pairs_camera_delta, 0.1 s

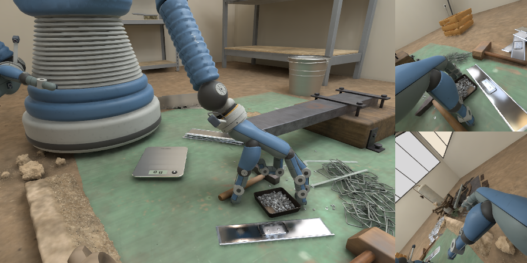R -531 -115 739, 88 37 -30, -44 39 -81, 154, tips 26 -17 196, 37 167 199, 7 168 200, -22 168 194. L 195 175 674, 5 98 18, -100 4 6, 149, tips 27 14 197, 41 -159 200, 11 -164 199, -18 -64 107. Camera 450, -2 -92 -38

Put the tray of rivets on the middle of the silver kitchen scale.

R: rotation rx=-0.1 ry=+0.0 rz=-0.1 | L: position x=-5 y=+1 z=-2 rotation rx=+0.2 ry=-0.1 rz=+0.2 grip=-18 thumb thumb_x=+0 thumb_y=-12 thumb_z=+1 index index_x=+0 index_y=+4 index_z=+0 middle middle_x=+0 middle_y=+12 middle_z=+0 ring ring_x=+0 ring_y=+0 ring_z=+0
